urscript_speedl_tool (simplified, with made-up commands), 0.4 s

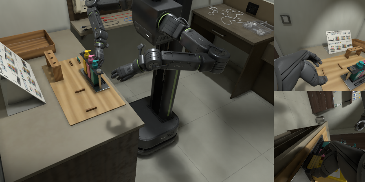R -225 839 1171, -50 81 -31, 53 1 -85, 27, tips 12 11 105, 12 64 105, 5 37 54, -9 35 48, -18 34 44. L -56 638 837, -34 76 56, 85 0 52, 36, tips 12 -15 104, 20 -63 106, 5 -63 106, -9 -34 56, -18 -33 50. Base. Camera 1698, 3 66 75, 100 -4 0

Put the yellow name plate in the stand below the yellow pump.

right: speedl(in_tool([0.012, 0.000, 0.019, 0.00, 0.00, 0.00]), a=5)
right: rq_move(219)
right: set_thumb([0.000, 0.000, 0.000])
right: set_index([0.000, 0.000, 0.000])
right: set_middle([0.000, 0.000, 0.000])
right: set_ring([0.000, 0.000, 0.000])
right: set_little([0.000, 0.000, 0.000])
left: speedl(in_tool([0.000, 0.000, 0.000, 0.00, 0.00, 0.00]), a=5)
left: rq_move(142)
left: set_thumb([0.000, 0.000, 0.000])
left: set_index([0.000, 0.000, 0.000])
left: set_middle([0.000, 0.000, 0.000])
left: set_ring([0.000, 0.000, 0.000])
left: set_little([0.000, 0.000, 0.000])
set_base([0.000, 0.000, 0.000])
